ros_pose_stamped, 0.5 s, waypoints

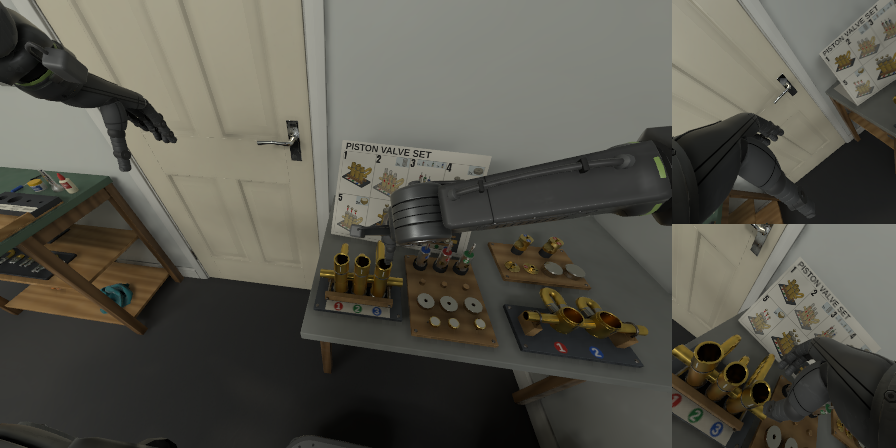R 473 -42 185, 0 0 -100, 100 1 0, 44, tips 12 11 105, 20 68 106, 5 67 105, -9 34 55, -18 32 50. L 445 369 386, 0 0 -100, -100 0 0, 81, tips 13 10 103, 18 -89 104, 3 -90 105, -11 -90 102, -24 -88 86. Base. Camera 135 14 559, 72 11 -68, 15 -99 0
right_pose: {position: {x: 0.4726, y: -0.0423, z: 0.1853}, orientation: {x: -0.703, y: -0.711, z: 0.000, w: 0.001}}
right_gripper: {position: 0.0442}
right_thumb: {thumb_x: 0.0124, thumb_y: 0.0107, thumb_z: 0.1045}
right_index: {index_x: 0.0195, index_y: 0.0677, index_z: 0.1056}
right_middle: {middle_x: 0.0050, middle_y: 0.0674, middle_z: 0.1051}
right_ring: {ring_x: -0.0086, ring_y: 0.0338, ring_z: 0.0554}
right_little: {little_x: -0.0182, little_y: 0.0324, little_z: 0.0497}
left_pose: {position: {x: 0.4455, y: 0.3689, z: 0.3856}, orientation: {x: 0.707, y: -0.707, z: 0.000, w: 0.001}}
left_gripper: {position: 0.0806}
left_thumb: {thumb_x: 0.0126, thumb_y: 0.0104, thumb_z: 0.1033}
left_index: {index_x: 0.0177, index_y: -0.0891, index_z: 0.1042}
left_middle: {middle_x: 0.0034, middle_y: -0.0896, middle_z: 0.1052}
left_ring: {ring_x: -0.0105, ring_y: -0.0901, ring_z: 0.1021}
left_little: {little_x: -0.0236, little_y: -0.0879, little_z: 0.0857}
base: {forward: 0.0000, left: 0.0000, turn_left: 0.000}

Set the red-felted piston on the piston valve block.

right_pose: {position: {x: 0.4733, y: -0.0418, z: 0.1845}, orientation: {x: -0.709, y: -0.705, z: 0.000, w: 0.001}}
right_gripper: {position: 0.0567}
right_thumb: {thumb_x: 0.0124, thumb_y: -0.0099, thumb_z: 0.1039}
right_index: {index_x: 0.0132, index_y: 0.0885, index_z: 0.1040}
right_middle: {middle_x: 0.0047, middle_y: 0.0359, middle_z: 0.0668}
right_ring: {ring_x: -0.0086, ring_y: 0.0337, ring_z: 0.0554}
right_little: {little_x: -0.0176, little_y: 0.0325, little_z: 0.0489}
left_pose: {position: {x: 0.4451, y: 0.3686, z: 0.3863}, orientation: {x: 0.707, y: -0.707, z: 0.000, w: 0.001}}
